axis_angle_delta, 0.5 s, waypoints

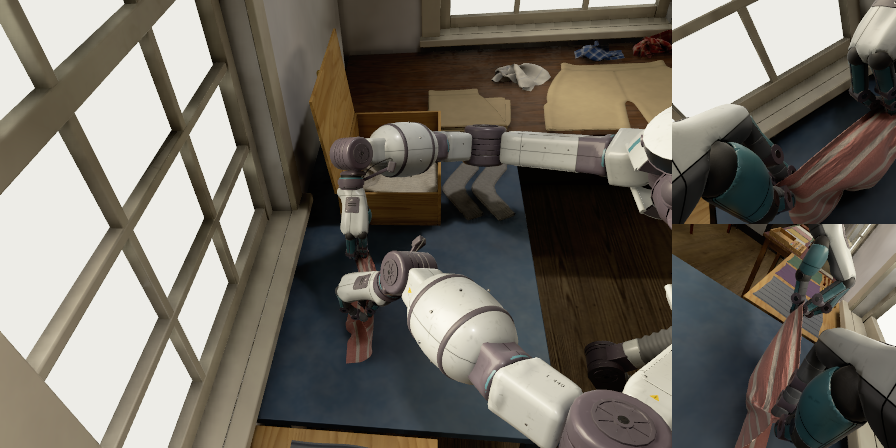R 816 -87 158, -1 0 -100, 3 100 0, 0, tips 17 48 153, 28 62 155, 5 61 155. L 785 117 177, -2 -16 -99, -99 17 -1, 0, tips 21 -51 153, 36 -61 154, 6 -58 153. Base. Camera 633 882 1156, 18 -72 -67, -98 -14 -11

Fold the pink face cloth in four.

right position: -7.3 -0.3 -5.0; rotation: -0.05 0.91 -0.41 0.4; thumb: 0.8 2.6 -1.1; index: 0.1 -1.9 -0.8; middle: 0.2 -1.0 -0.5
left position: -6.9 0.1 -4.8; rotation: -0.53 0.78 -0.35 0.5; thumb: 0.4 -2.4 -1.1; index: -0.7 1.6 -0.7; middle: 0.1 0.5 -0.3
base: 0.0 0.0 0.0
